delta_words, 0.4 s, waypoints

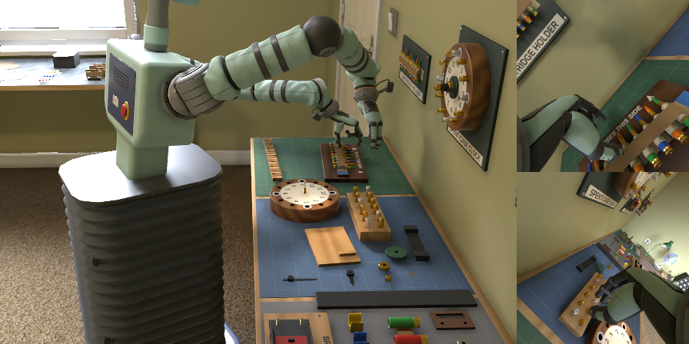R 305 579 1417, 4 100 0, 5 0 -100, 14, tips 12 26 105, 18 53 105, 4 53 106. L 283 681 1665, 12 99 0, -99 12 4, 30, tips 13 -10 105, 13 -68 105, 5 -36 62. Base. Camera 753, 0 42 91, 100 1 0

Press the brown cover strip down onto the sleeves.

R right 0 close 1i500499500 L left 2 down 15 away 1 open 1t500500500i500500500m500500500 B500500500
